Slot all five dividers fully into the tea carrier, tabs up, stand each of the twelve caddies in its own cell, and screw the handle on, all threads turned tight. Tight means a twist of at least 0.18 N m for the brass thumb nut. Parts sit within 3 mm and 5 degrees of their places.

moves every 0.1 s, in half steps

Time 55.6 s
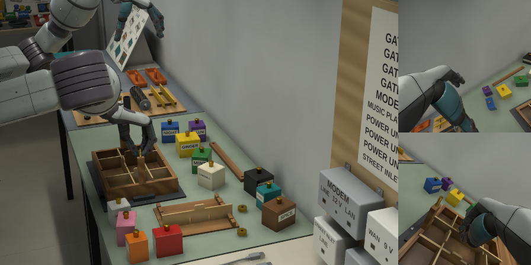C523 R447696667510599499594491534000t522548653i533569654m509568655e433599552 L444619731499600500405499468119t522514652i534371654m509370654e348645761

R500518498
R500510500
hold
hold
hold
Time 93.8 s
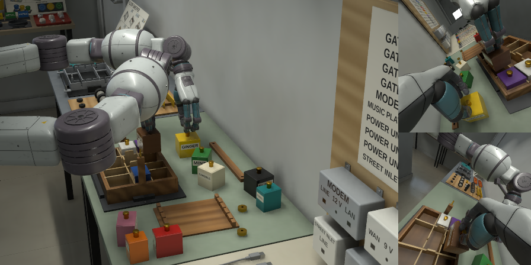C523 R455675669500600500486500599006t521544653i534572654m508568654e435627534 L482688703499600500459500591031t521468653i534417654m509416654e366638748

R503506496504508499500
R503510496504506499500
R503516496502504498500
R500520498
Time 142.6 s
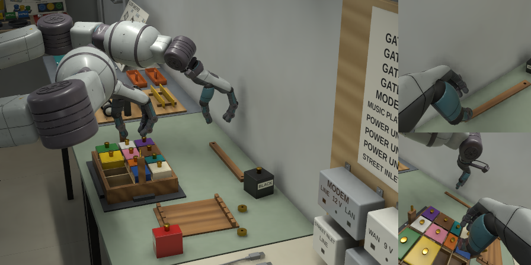C523 R446670648497600502595502532032t521532653i534584655m509584654e427606519 L508682700499600500405499468041t522473653i534411654m509412655e376619736

R536492384498502500500e452518386
R536498384e446520389
R536506384498502500500e443524396
R536510384e438530400
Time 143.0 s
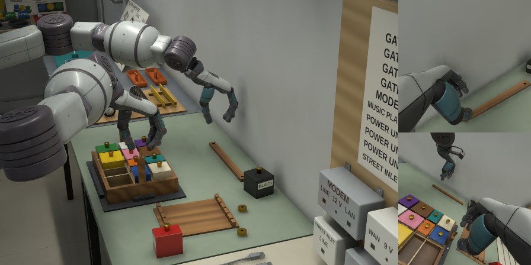C523 R455669619498600502595501530032t521532653i534584655m509584654e415611494 L508682700499600500405499468041t522473653i534411654m509412655e376619736

R536516384498502500500e435534405
R536522384e432534413
R535524386498502500500e430536417
R535528386498502498500e428538425
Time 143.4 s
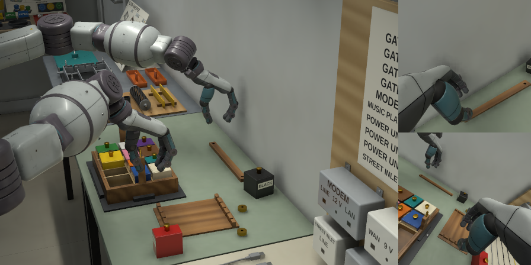C523 R461673597498600501596501530032t521532653i534584655m509584654e401619475 L508682700499600500405499468041t522473653i534411654m509412655e376619736

R535532388498504498500e431534435
R535536390e432534441
R532542396e436530452
R528546407
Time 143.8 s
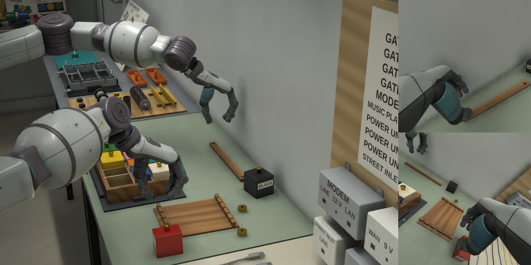C523 R469681569499600500596501528032t521532653i534584655m509584654e386626462 L508682700499600500405499468041t522473653i534411654m509412655e376619736

R522540437
R512534463498502500500
R504520486
R500506498
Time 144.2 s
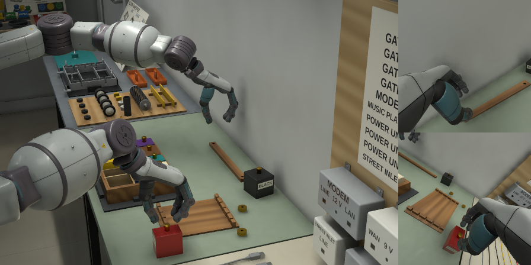C523 R472688560499600500596501527032t521532653i534584655m509584654e380629458 L508682700499600500405499468041t522473653i534411654m509412655e376619736

hold
hold
R500508500t500502500i500498500m500498500
R502518500t500505500i500495500m500495500
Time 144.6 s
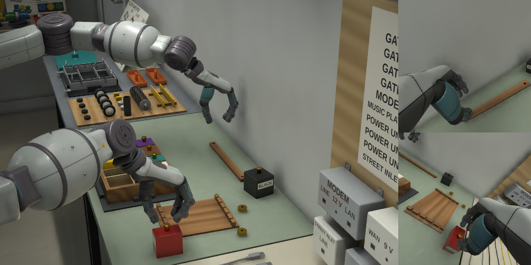C523 R472689560499600500596501527031t521533653i534584655m509584654e380629458 L508682700499600500405499468041t522473653i534411654m509412655e376619736

R502522500i500495500
R502522500t500504500i500494500m500495500
R502522502t500504500i500494500m500495500
R502518500t500504500i500494500m500495500
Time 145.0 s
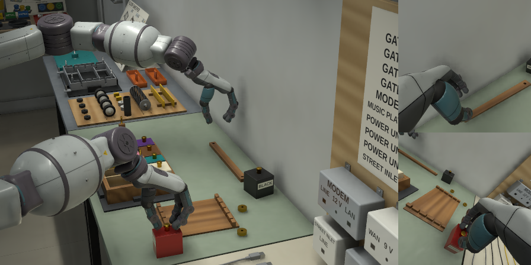C523 R473694560499600499596501527019t522538653i534577655m509578655e381630459 L508682700499600500405499468041t522473653i534411654m509412655e376619736

R502510500t500504500i500494500m500495500
R500504500t500504500i500494500m500495500
Rt500504500i500494500m500495500
Rt499500500m500495500
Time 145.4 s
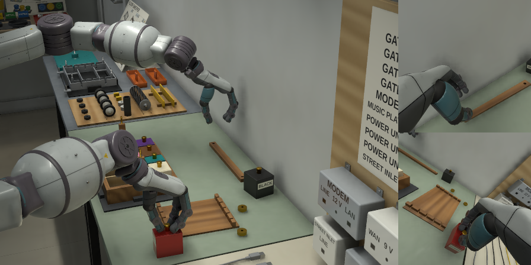C523 R473695560499600499596501527009t522542653i534571655m509572655e381630459 L508682700499600500405499468041t522473653i534411654m509412655e376619736

Rt500499500i500499499m500495500
Rm500495500
Rt501504499i499497499m500500499
Rt501508498i499495499m500500499
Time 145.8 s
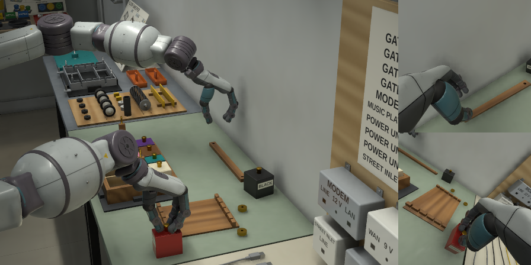C523 R473695560499600499596501527008t521540654i534570655m509568655e381630459 L508682700499600500405499468041t522473653i534411654m509412655e376619736

Rt500507499
R500496500
R498482502t500505499
R489464508m500498499
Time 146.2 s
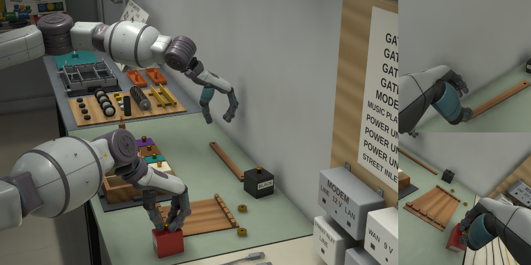C523 R473694560499600500596501527006t520542654i534568655m509569654e381630458 L508682700499600500405499468041t522473653i534411654m509412655e376619736

R464450525
R441446544502498500500t502505498
R426448560t502506498e509482507 Le502500500
R423456571e526478518
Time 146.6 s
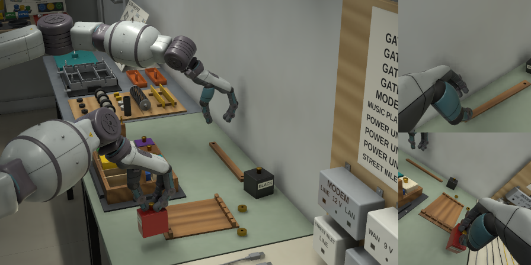C523 R462683569500600501596500528006t521542653i534568655m509569654e381628459 L508682700499600500405499468041t522473653i534411654m509412655e376619736

R425464580e540472530
R428472586498498502500
R435474593
R439476598
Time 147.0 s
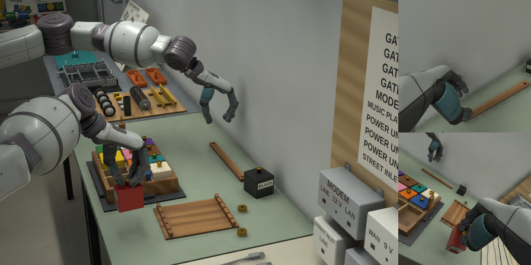C523 R448676584500600500596500529006t521542653i534568655m509569654e392622467 L508682700499600500405499468041t522473653i534411654m509412655e376619736

R444478601e578456574
R452482604500498500500e580454587
R460484607e582458601
R465488610500498502500e579460607
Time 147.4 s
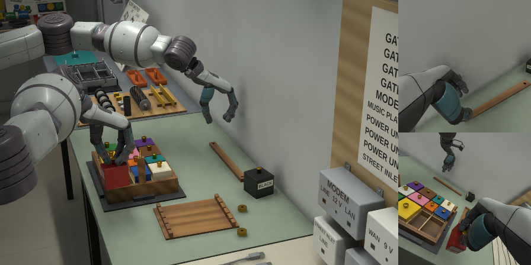C523 R436672607500600500596500529006t521542653i534568655m509569654e409613486 L508682700499600500405499468041t522473653i534411654m509412655e376619736

R473492613502498502500e572460616
R479496614
R488504607500498500500
R496512596e547490606
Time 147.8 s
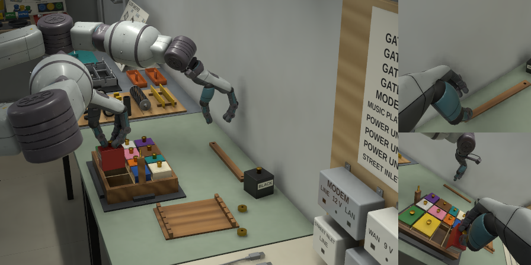C523 R431671634499600500595501530006t521542653i534568655m509569654e424606511 L508682700499600500405499468041t522473653i534411654m509412655e376619736

R500518569e530494571
R502518539
R500512512
R500502502
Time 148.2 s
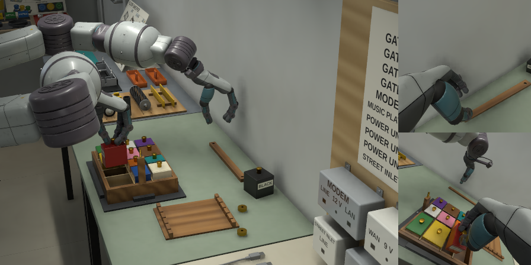C523 R431674645499600499595501531006t521542653i534568655m509569654e429606523 L508682700499600500405499468041t522473653i534411654m509412655e376619736

R500500498
hold
hold
R500502500502504498500
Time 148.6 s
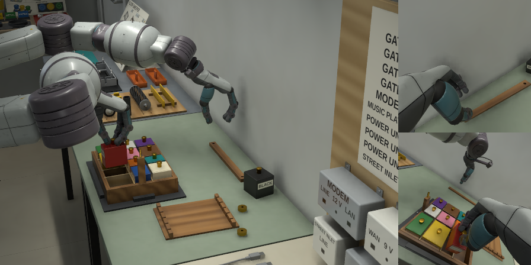C523 R431674644499600500595501531006t521542653i534568655m509569654e428606523 L508682700499600500405499468041t522473653i534411654m509412655e376619736

R498504500502510498500
R498508500500514498500
R498510500500512498500
R498516500500508498500
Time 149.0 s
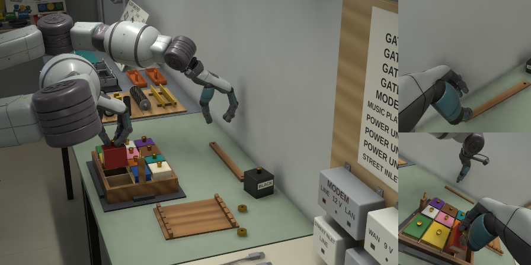C523 R431676644501600501597499522006t521542653i534568655m509569654e429607525 L508682700499600500405499468041t522473653i534411654m509412655e376619736

R498524500
R500526500
R500524500
R500520500e502502502
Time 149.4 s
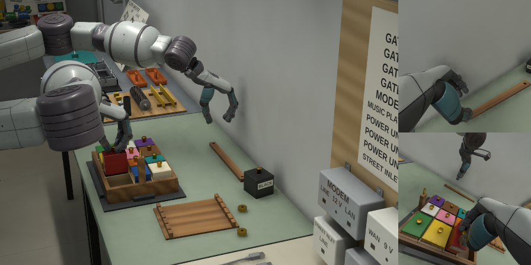C523 R431680644501600501598498521006t521542653i534568655m509569654e431610526 L508682700499600500405499468041t522473653i534411654m509412655e376619736

R500516500e502504502
R500508500e502506500 L500500500
Re500500500
hold
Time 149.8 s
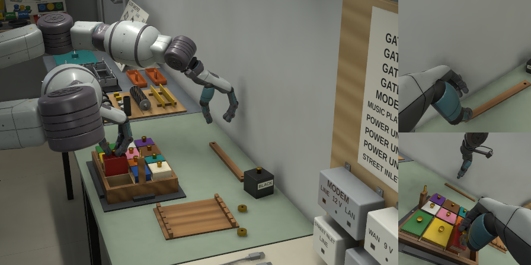C523 R431683644501600501598498521006t521542653i534568655m509569654e431610527 L508682700499600500405499468041t522473653i534411654m509412655e376619736

Rt503506499m500497499
hold
hold
hold
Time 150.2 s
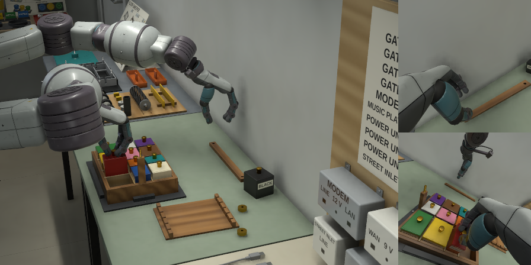C523 R431683644501600501598498521006t522542653i534569655m509568654e431610527 L508682700499600500405499468041t522473653i534411654m509412655e376619736

R500512500
R500526500
R500534500
R500534500
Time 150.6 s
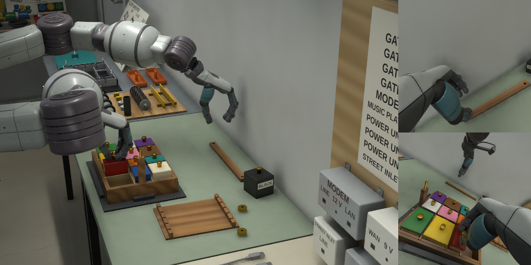C523 R431688644501600501598499521006t522542653i534569655m509568654e431613527 L508682700499600500405499468041t522473653i534411654m509412655e376619736

R500524500
R498514500
hold
hold
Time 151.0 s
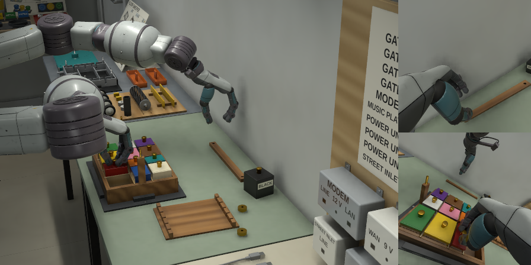C523 R431691644501600501598498521006t522542653i534569655m509568654e432616528 L508682700499600500405499468041t522473653i534411654m509412655e376619736

R500504500
hold
Rt501505499i499497499m500499499
Rt500502500i500499500
Rt500499500i500501500m500501500
hold
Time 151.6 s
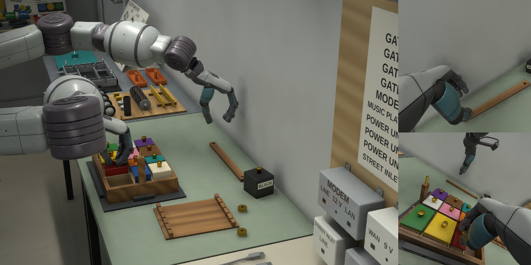C523 R431691644501600501598498521007t521542653i535570655m509569654e432616527 L508682700499600500405499468041t522473653i534411654m509412655e376619736

Rt500498500m500501500
Rt500498500i500501500m500501500
Rt500495500i500503500m500503500
Rt500491500i500511500m500509500
Rt500487500i499515500m500514500
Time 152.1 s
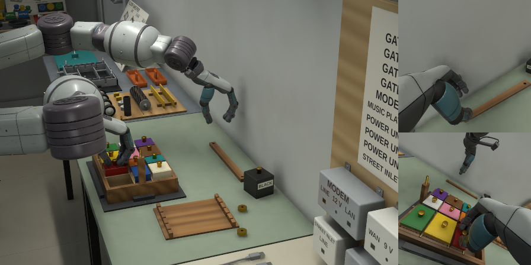C523 R431692644501600501598498521017t521538653i534576655m509575654e432616527 L508682700499600500405499468041t522473653i534411654m509412655e376619736

Rt501485500i500514499
Rt501486500i499507499m500506500
hold
R500498500t500500501
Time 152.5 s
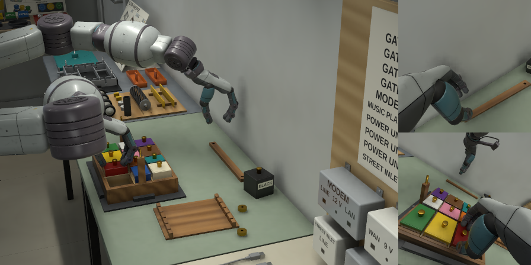C523 R431692644501600501598498521041t522524653i533586654m509584654e432616528 L508682700499600500405499468041t522473653i534411654m509412655e376619736

R500480500t499505500e496480499
R506462499t500510500i500499500m500498500
R537454495t500508499
R574458493t500502500i500498500m500501500
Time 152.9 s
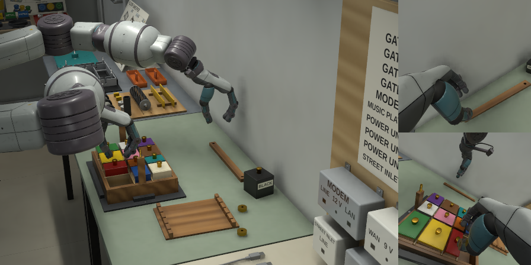C523 R436684644502600501598498521031t522532653i533585654m509582654e431612525 L508681700499600500405499468041t522473653i534411654m509412655e376619736

R603472489500502500500t499500500i500501500m500501500e489490468
R619484488t500503500i500499500m500499500e490496470
R621492486500502498500t500501500m500501500e493504477
R621498486501502496500t500502500m500499500e498512488
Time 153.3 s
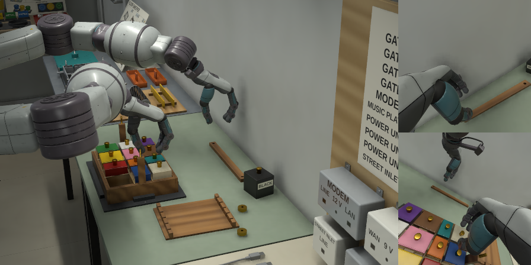C523 R458681641501600501598499520030t522534653i533585654m509583654e429611520 L508682700499600500405499468041t522473653i534411654m509412655e376619736

R623498486503502496500t500499500m500501500e499512492
R623502486503502496500e502512500
R621506486e505516507
R621506488503502496500e506514511
